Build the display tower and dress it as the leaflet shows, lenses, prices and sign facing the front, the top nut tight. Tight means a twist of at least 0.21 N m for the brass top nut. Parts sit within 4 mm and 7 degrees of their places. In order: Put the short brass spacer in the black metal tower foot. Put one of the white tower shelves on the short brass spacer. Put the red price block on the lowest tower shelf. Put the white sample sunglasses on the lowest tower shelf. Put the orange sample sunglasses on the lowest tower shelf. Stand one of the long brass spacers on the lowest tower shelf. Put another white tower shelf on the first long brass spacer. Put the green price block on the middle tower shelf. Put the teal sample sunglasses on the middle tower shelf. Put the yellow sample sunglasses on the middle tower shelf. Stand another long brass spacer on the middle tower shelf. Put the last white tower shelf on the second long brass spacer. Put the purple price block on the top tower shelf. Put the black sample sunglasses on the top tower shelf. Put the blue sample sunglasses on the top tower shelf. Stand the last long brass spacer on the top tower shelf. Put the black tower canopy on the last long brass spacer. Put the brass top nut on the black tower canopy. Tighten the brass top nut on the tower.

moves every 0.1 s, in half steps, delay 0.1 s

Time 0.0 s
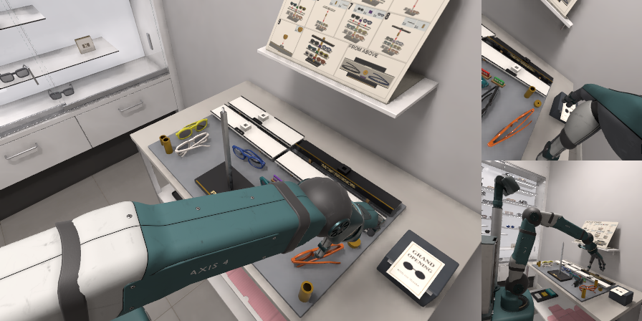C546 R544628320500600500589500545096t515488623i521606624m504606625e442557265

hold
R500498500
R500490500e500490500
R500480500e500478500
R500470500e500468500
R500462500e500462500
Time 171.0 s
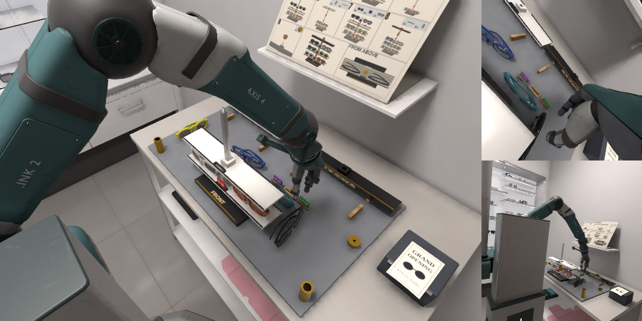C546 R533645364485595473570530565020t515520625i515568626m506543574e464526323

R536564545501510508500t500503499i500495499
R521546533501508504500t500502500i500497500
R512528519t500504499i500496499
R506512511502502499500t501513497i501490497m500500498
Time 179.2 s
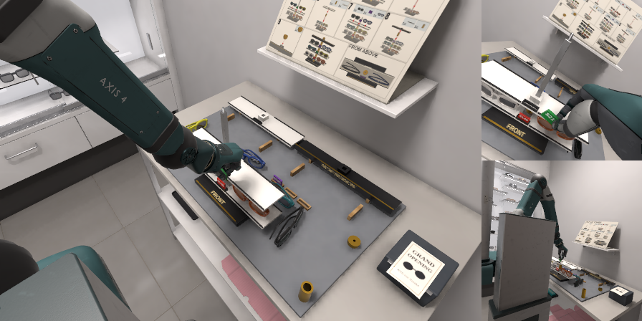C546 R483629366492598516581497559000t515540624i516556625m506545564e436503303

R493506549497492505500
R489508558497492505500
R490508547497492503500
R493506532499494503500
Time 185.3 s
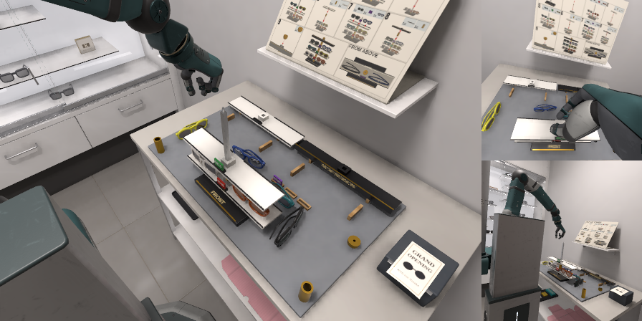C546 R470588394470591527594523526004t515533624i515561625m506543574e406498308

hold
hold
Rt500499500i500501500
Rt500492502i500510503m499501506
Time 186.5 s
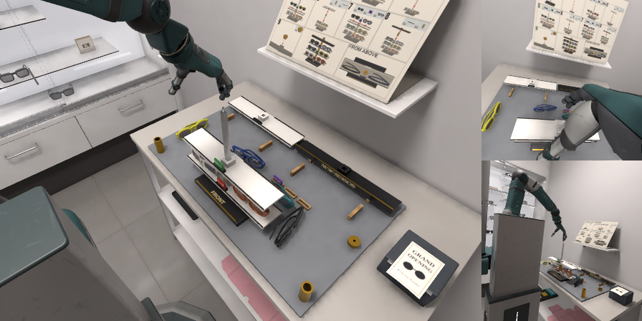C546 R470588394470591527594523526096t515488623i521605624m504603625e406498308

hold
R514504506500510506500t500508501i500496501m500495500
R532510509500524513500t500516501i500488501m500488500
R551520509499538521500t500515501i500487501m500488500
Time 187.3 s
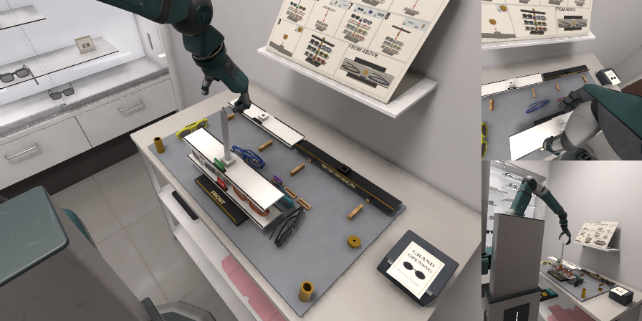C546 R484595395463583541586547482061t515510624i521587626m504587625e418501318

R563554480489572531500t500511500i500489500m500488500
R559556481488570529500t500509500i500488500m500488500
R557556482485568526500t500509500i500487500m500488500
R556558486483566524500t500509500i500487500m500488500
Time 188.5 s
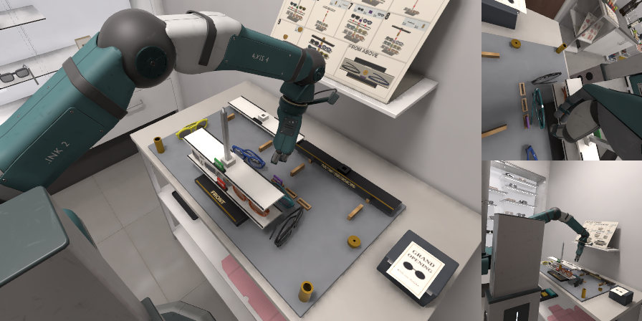C546 R521633387492591540463535414013t515533624i521560625m504561625e462541344

R528568483469550508500i500501500
R512564473471542507500
R500556466475534506500
R495540470481524506500
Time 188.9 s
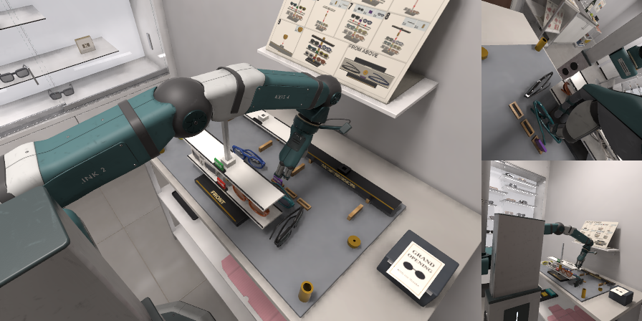C546 R526648382496598521434513426013t515532624i521561625m504561625e471567348

R493524479489514504500
R494512489494506502500
R497504497498502501500
hold
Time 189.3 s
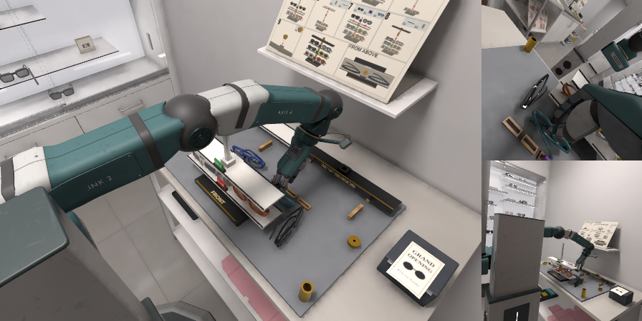C546 R524653378495599513427506432014t515532624i521561625m504561625e472574347

hold
R500500500
hold
R499502498
R497508497501498502500
R493516498
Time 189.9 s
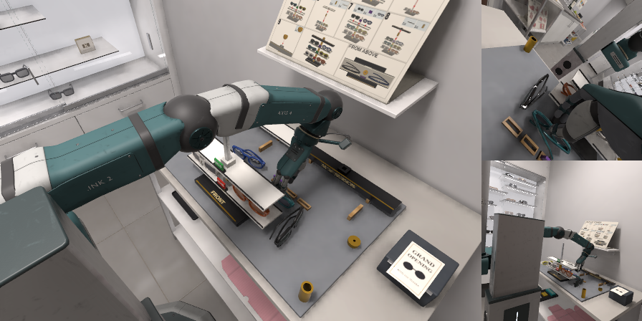C546 R524653377495599513426506432014t515532624i521561625m504561625e473575347

R492524496501498502500
R492524494
R494522494
R494520494
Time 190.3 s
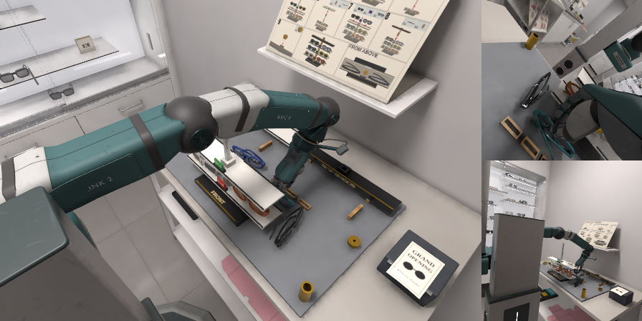C546 R523657377494599513427505431014t515532624i521561625m504561625e473575347

R494520496
R497516499
R498516501
R498518501
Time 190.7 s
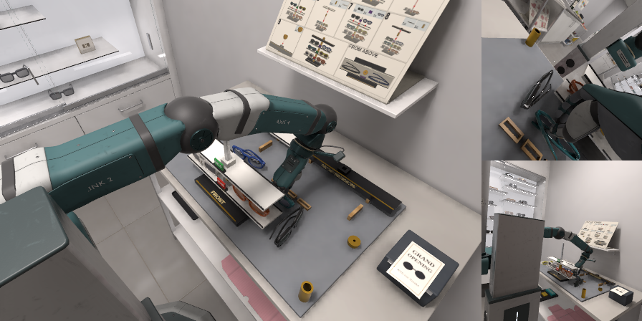C546 R522661376494599514427505431014t515532624i521561625m504561625e473576347

R500516500
R500510500
R500506500
hold
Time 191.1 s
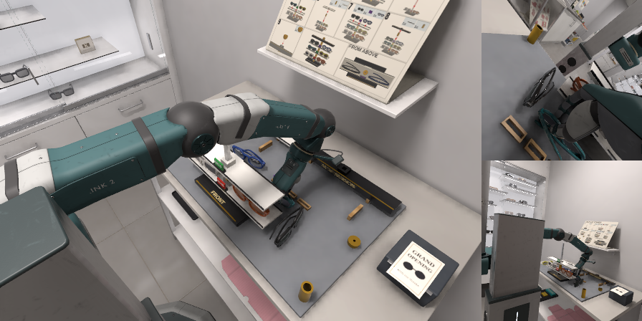C546 R522665376494599514427505431013t515532624i521561625m504561625e473578347

hold
Rt500505500i500496500m500495500
R499500498
Rt500505500i500496500m500494500
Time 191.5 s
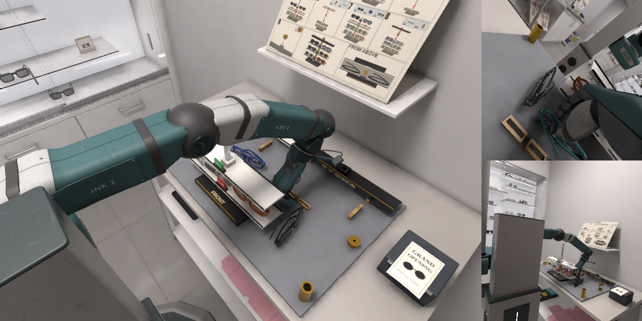C546 R522665376494599514427505431012t515533624i521560625m504560626e473579347

Rt500505500i500496500m500494500
Rt500500499i500496501m500499500
Rt500500499i500495500
Rt500504499i500499499m500497499
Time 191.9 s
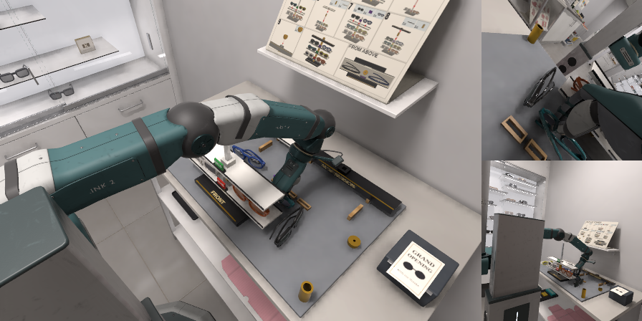C546 R522665376494599514427505431004t515536625i521556626m504555626e473578347

Rt501510498i500498498m500495498
Rt501512497i499497498
hold
Rt501509497i499495498
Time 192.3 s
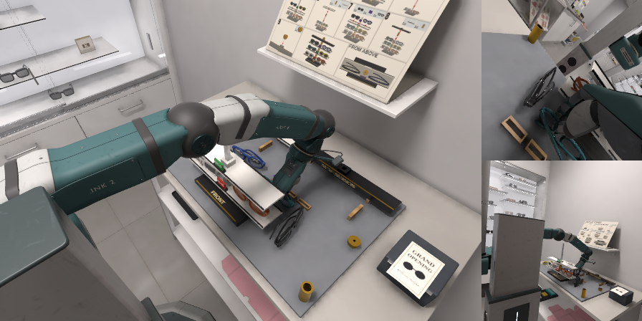C546 R522665376494599514427505431002t515538625i521556625m503555626e473578347

R497500499i500494498
hold
hold
hold
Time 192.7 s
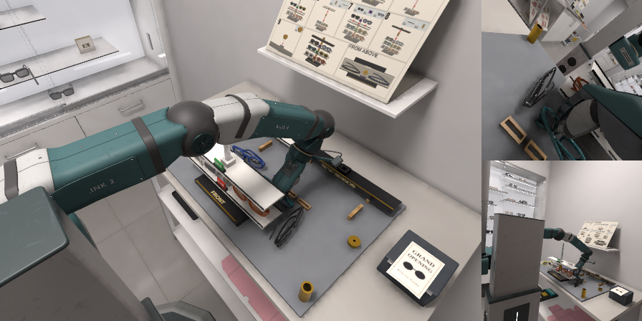C546 R521665375494599514427505431002t515538624i521556625m503554626e473578347

hold
R503488501
R505476503
R506468504
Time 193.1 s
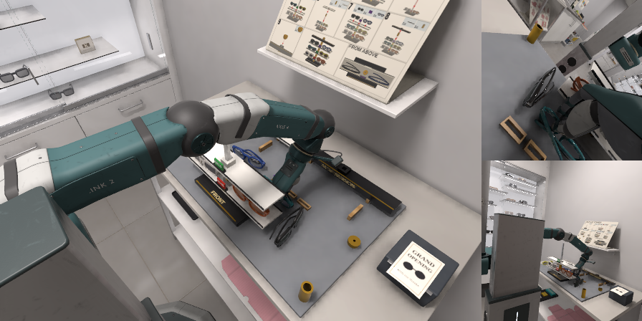C546 R522664376494599514427505431002t515538624i521556625m503555626e473577347

R506464506
R509462508
R509458508t500508498m501495498
R509442510503498497500
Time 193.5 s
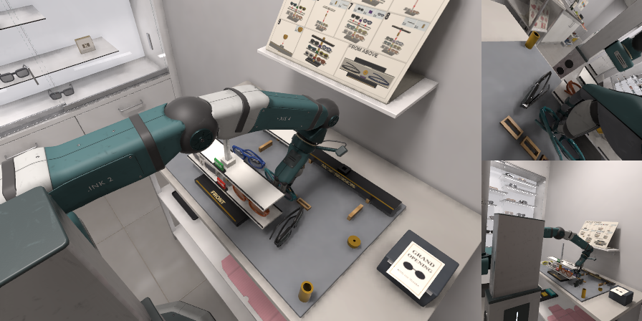C546 R523657377494599514427505431002t515538624i521556625m503554626e473575347

R508426512504498494500
R497416505503498495500
R488420495
R486436490502498499500
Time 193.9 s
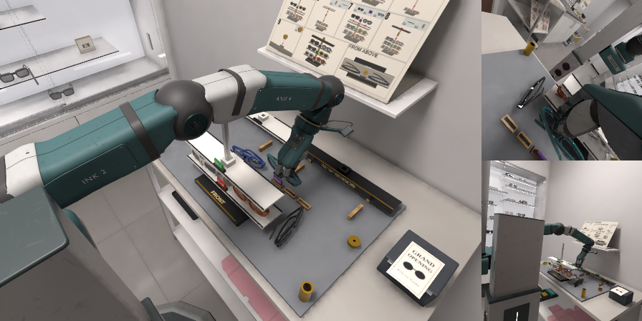C546 R524642379497599516428509431002t515538625i521555625m504554626e471565347

R489458491
R494478496
hold
hold
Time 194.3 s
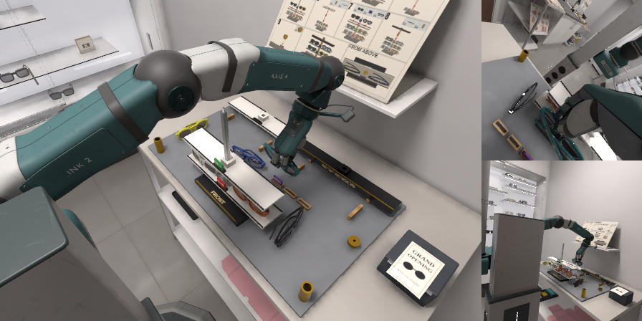C546 R522632378497599517429510430002t515538625i521555625m504554626e468555345

hold
B501500500
B508500500
B521500500
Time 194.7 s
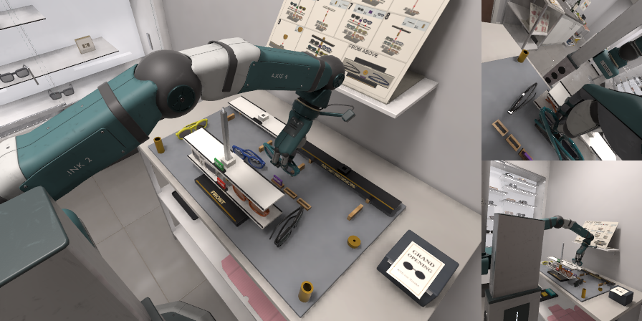C546 R522632378497599516429510430002t515538625i521555625m504554626e468555345

B535500500
B547500499
B556500499
R498500501 B559500499
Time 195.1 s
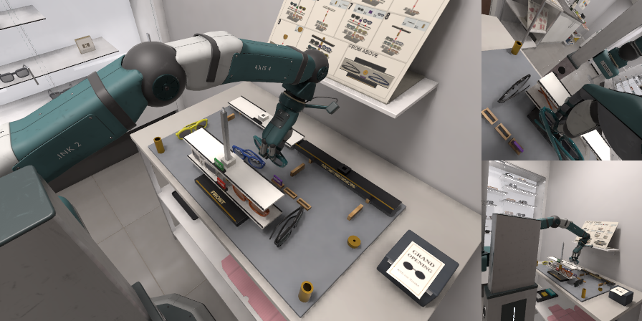C546 R513632388497599517429510430002t515538625i521555625m504554626e459555356

B558500499
B554500499
B546500499
B534500500
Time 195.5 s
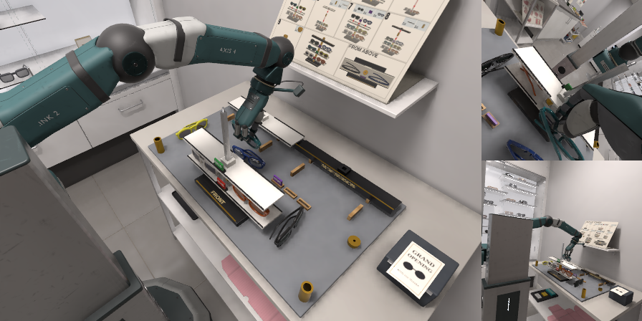C546 R497632407497599516429510431002t515538625i521555625m504554626e443555374

B519500500
hold
hold
hold
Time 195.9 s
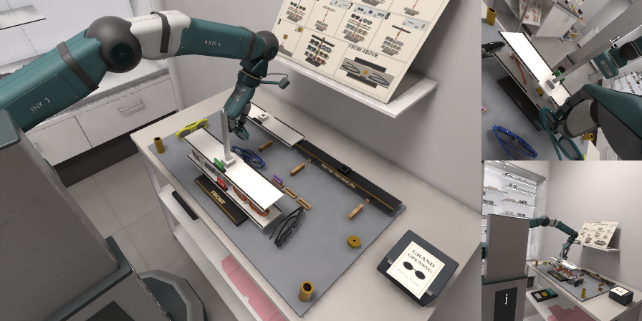C546 R491632414497599516429510431002t515538625i521555625m504554626e437555382

hold
hold
hold
R487488492501498502500
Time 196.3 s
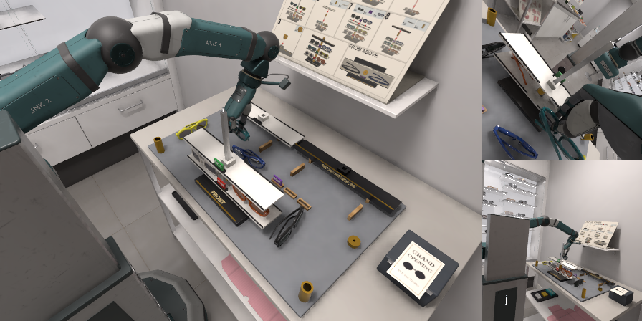C546 R491632414497599516429510431002t515538625i521555625m504554626e437555381

R469476483499496504500
R448468468501494508500
R433466456501492510500
R428478447500492513500
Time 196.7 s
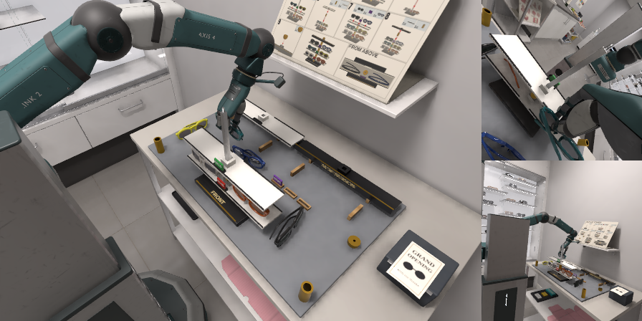C546 R485628410494598517430508429002t515538625i521555625m504554626e434545379

R432492446498494513500
R449502458499496511500
R469504474500498506500
R483502487499498504500
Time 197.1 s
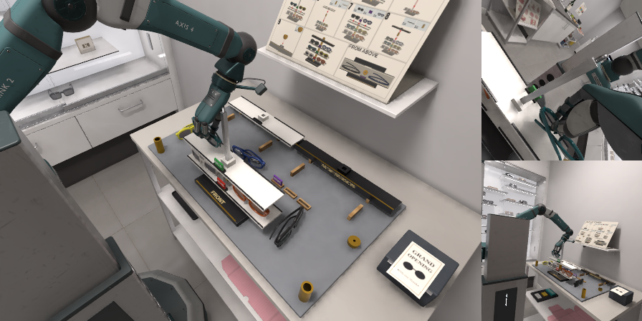C546 R471626399486598517433503426002t515538625i521555625m504554626e427532374

R492502494
hold
hold
hold
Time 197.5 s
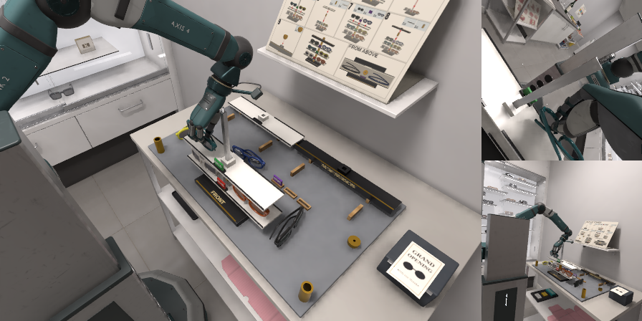C546 R468626398483597516434501425002t515538625i521555625m504554626e426530373

R502502499497500505500
R503506501496500508500
R503514501
R500518500
